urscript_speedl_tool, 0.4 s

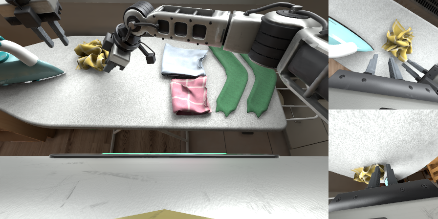R -184 411 342, -62 79 0, 0 0 -100, 18. L -305 327 359, 0 100 0, 98 0 17, 31. Base. Head 0 66. Camera 1324, 0 91 41, 100 0 0

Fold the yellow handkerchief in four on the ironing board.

speedl(in_tool([-0.003, -0.001, 0.035, 0.00, -0.05, 0.00]), a=5) # right
rq_move(214) # right
speedl(in_tool([0.000, 0.000, 0.000, 0.00, 0.00, 0.00]), a=5) # left
rq_move(183) # left
set_base([0.000, 0.000, 0.000])
set_head([0.00, 0.00])
